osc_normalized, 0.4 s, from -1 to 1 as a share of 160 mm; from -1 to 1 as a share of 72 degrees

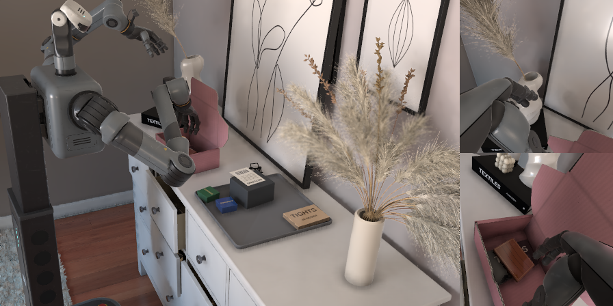R 502 -20 1103, -17 -6 -98, 82 55 -17, 78, tips 16 0 124, 28 94 125, 6 94 124, -17 94 121. L 516 220 1365, 39 -50 -78, -75 -66 5, 96, tips 17 13 122, 29 -106 123, 6 -107 125, -18 -107 121. Base. Camera -302 -1630 1922, 48 75 -45, 85 -53 3

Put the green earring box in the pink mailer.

[-0.127, -0.507, 0.051, 0.044, 0.010, 0.284, -0.62, 0.000, 0.000, 0.000, 0.000, 0.000, 0.000, 0.000, 0.000, 0.000, 0.000, 0.000, 0.000, 0.000, 0.003, -0.001, 0.000, 0.002, -0.001, -1.00, 0.000, 0.000, 0.000, 0.000, 0.000, 0.000, 0.000, 0.000, 0.000, 0.000, 0.000, 0.000, 0.000, 0.000, 0.000]
